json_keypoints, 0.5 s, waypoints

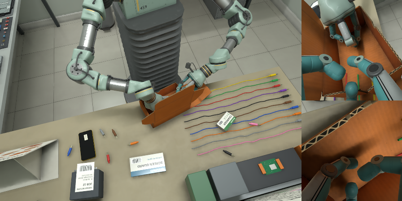R 485 -130 13, 3 29 -96, 81 55 19, 11, tips 0 3 143, 16 9 108, -17 9 108. L 474 -21 90, 9 -90 -42, -99 -11 0, 9, tips 0 0 146, 17 -10 108, -16 -9 108. Base. Camera 926 -297 944, -47 13 -87, 38 92 -7
{"right": {"points": [482.3, -165.8, 128.1, 472.6, -139.1, 10.4, 498.0, -121.7, 16.5], "thumb": [0.0, 3.5, 143.5], "index": [16.1, 9.1, 107.9], "middle": [-16.7, 9.4, 108.4]}, "left": {"points": [462.6, 87.6, 140.3, 459.5, -22.2, 89.7, 488.4, -19.1, 89.6], "thumb": [0.0, -0.4, 146.3], "index": [16.6, -9.5, 108.5], "middle": [-15.7, -9.1, 107.6]}, "base": [0.0, 0.0, 0.000]}

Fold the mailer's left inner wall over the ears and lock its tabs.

{"right": {"points": [478.8, -168.3, 113.7, 457.8, -149.7, -5.8, 500.1, -120.9, 2.5], "thumb": [0.0, -34.9, 157.4], "index": [16.0, 9.1, 107.8], "middle": [-16.9, 9.6, 109.1]}, "left": {"points": [467.6, 57.5, 160.3, 460.0, -19.3, 67.2, 489.7, -16.1, 66.9], "thumb": [0.0, -0.8, 146.1], "index": [15.8, -9.7, 108.4], "middle": [-16.8, -9.3, 108.2]}, "base": [0.0, -0.2, -0.001]}
